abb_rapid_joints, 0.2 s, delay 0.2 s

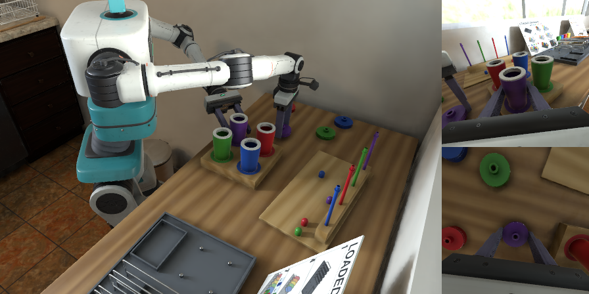R joints 91 -3 -114 44 -71 74 81, 582 -21 871, 0 0 -100, -61 -79 0, 68. L joints 56 41 -92 113 -132 7 9, 405 -88 924, 25 -92 -31, -97 -26 0, 56. Torso joints 385. Base. Camera 194 -978 1578, 13 77 -62, 99 -16 1
T_ROB_R: MoveAbsJ [90.8,-2.8,-114.2,43.7,-71.5,74.1,81.3], vmax, fine, tool0;
T_ROB_R: g_MoveTo 68.1;
T_ROB_L: MoveAbsJ [56.2,40.9,-91.6,113.5,-132.1,7.2,9.1], vmax, fine, tool0;
T_ROB_L: g_MoveTo 56.0;
Set_torso [385.1];
Set_base [0.0,0.0,0.0];

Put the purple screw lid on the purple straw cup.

T_ROB_R: MoveAbsJ [94.0,-1.9,-112.9,45.4,-70.5,76.8,81.8], vmax, fine, tool0;
T_ROB_R: g_MoveTo 58.2;
T_ROB_L: MoveAbsJ [56.2,40.9,-91.6,113.4,-132.0,7.1,9.1], vmax, fine, tool0;
T_ROB_L: g_MoveTo 46.0;
